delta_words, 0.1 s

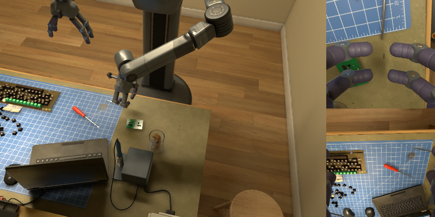R -376 852 1067, 0 100 0, 98 0 -21, 151, tips 22 -87 176, 22 87 176, -22 87 176, -22 -87 176. L -126 1113 904, -3 100 1, 41 0 91, 21, tips 22 21 156, 22 -20 156, -22 -20 156, -22 20 156. Camera 1188, 4 79 61, 100 -5 0

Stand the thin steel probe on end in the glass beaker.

R right 1 L left 1 down 25 away 3 cw 1 tipright 2 open 1t500500500i500500500m500500499r500500500
